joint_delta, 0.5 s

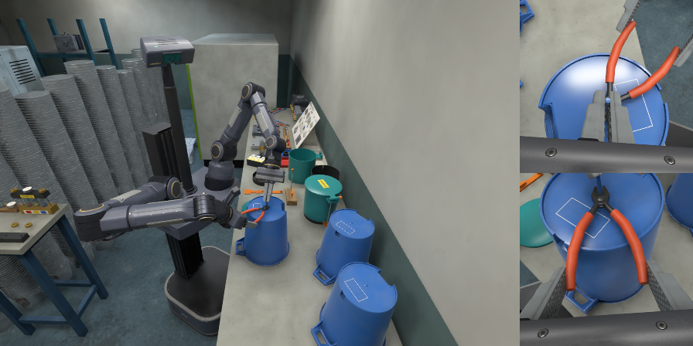R joints 68 52 92 112 141 -54 -44, 431 -142 250, 17 70 -69, 97 -24 0, 78. L joints -10 24 16 103 10 37 121, 458 -30 285, 18 -61 -77, -96 -28 0, 3. Torso joints 589. Base. Camera 844 -719 908, -44 72 -54, 85 52 0

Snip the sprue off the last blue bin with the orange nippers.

R497500499499500501501527 L505499504502506498493497 B500500500
